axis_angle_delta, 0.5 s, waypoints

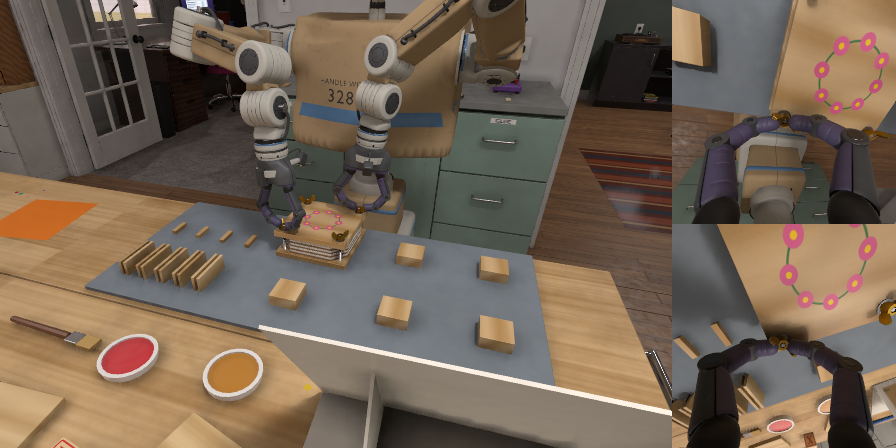R 438 -81 70, 7 11 -99, 36 92 13, 9, tips 0 -14 129, 0 11 132. L 321 43 72, 7 -11 -99, 25 -96 13, 9, tips 0 14 131, 0 -12 131. Base. Camera 1066 228 482, -82 -26 -50, -30 95 0

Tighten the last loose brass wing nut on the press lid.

right position: 0.1 0.3 0.0; rotation: 0.87 -0.16 -0.47 0.9; gripper: 2.6; thumb: 0.0 -1.0 0.2; index: 0.0 1.1 -0.1
left position: -0.2 -0.3 0.0; rotation: -0.31 0.08 -0.95 0.9; gripper: 2.6; thumb: 0.0 1.0 0.0; index: 0.0 -1.0 -0.1
base: 0.0 0.0 0.0
